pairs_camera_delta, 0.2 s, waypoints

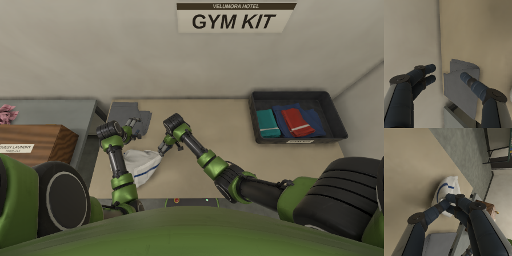R -160 134 881, -53 73 44, -53 12 -84, 0, tips 0 -5 145, 12 4 146, -12 0 146. L -302 -10 900, 20 -39 90, -11 90 41, 46, tips 0 32 145, 12 -31 147, -12 -31 147. Base. Head 0 64. Camera 1028, 0 -44 -90

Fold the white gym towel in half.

R: position x=+16 y=-10 z=-18 rotation rx=-0.5 ry=+2.2 rz=+6.2 thumb thumb_x=+0 thumb_y=+30 thumb_z=-21 index index_x=+0 index_y=-24 index_z=-14 middle middle_x=+0 middle_y=-24 middle_z=-15 | L: position x=+0 y=+0 z=+0 grip=+1 thumb thumb_x=+0 thumb_y=+0 thumb_z=+0 index index_x=+0 index_y=+0 index_z=+0 middle middle_x=+0 middle_y=+0 middle_z=+0 | base forward=+0 left=+0 turn_left=+0.0
